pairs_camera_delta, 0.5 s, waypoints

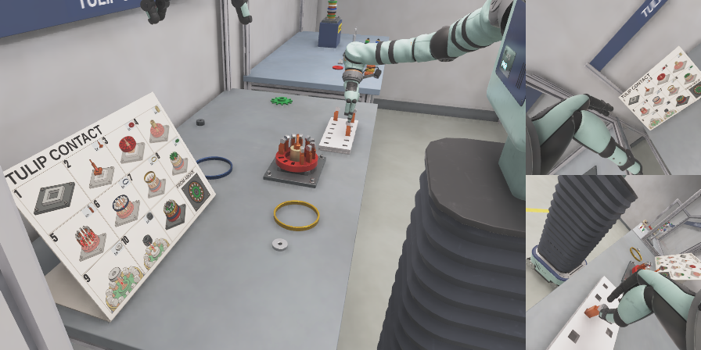R 287 -190 1257, 0 86 52, -32 49 -81, 7, tips 13 25 105, 13 53 106, 5 37 62. L -69 -177 418, -1 86 51, 99 9 -14, 81, tips 13 10 103, 18 -89 104, 3 -89 105. Base. Camera 563, 1 -86 -51

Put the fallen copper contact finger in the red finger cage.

R: position x=-1 y=+15 z=+9 grip=-7 thumb thumb_x=+1 thumb_y=+10 thumb_z=-2 index index_x=+1 index_y=-11 index_z=-2 middle middle_x=+0 middle_y=+0 middle_z=-1 | L: position x=+0 y=+0 z=+0 | base forward=+0 left=+0 turn_left=+0.0
